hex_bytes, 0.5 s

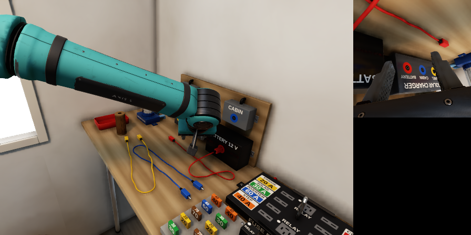R 70 353 595, -1 75 66, -100 0 -1, 56. Camera 436, 1 43 90, 100 -3 0

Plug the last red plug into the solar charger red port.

6DD8F591450876F4C3697
